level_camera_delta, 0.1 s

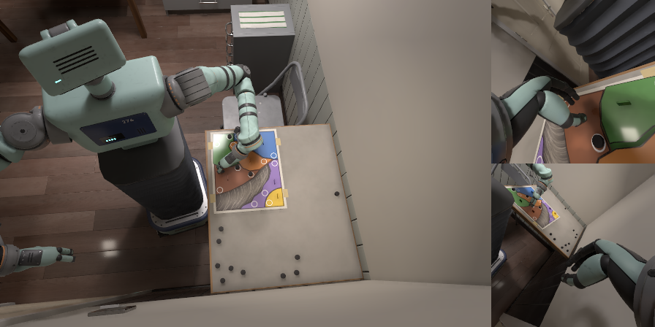R -437 778 41, 1 100 0, 100 -1 4, 15, tips 13 25 105, 18 53 105, 3 54 105. L -34 1079 405, -3 100 3, 80 1 60, 27, tips 12 -19 104, 20 -59 105, 5 -59 105. Base. Camera 1137, 4 93 36, 100 -4 0

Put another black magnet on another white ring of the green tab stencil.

R500500500500500500499t500501500m500500500 L496500441500505501501t500500500i500500500m500500500
